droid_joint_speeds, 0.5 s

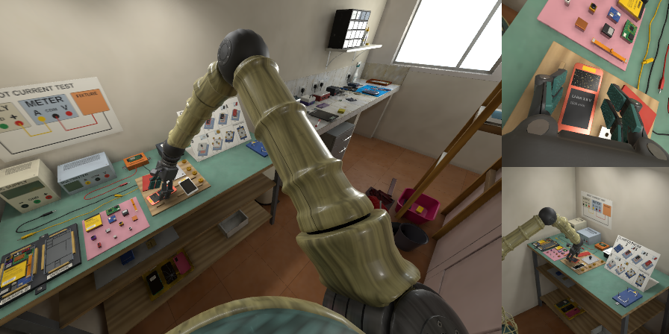R joints 123 6 22 88 15 -35 64, 824 25 43, -1 51 -86, 94 30 17, 72. Torso joints 594. Base. Camera 124 -45 635, 67 -40 -62, -51 -86 0

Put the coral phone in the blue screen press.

[0.00, 0.00, 0.00, 0.00, 0.00, 0.00, 0.00, 0.56, 0.000, 0.000, 0.000, 0.000]
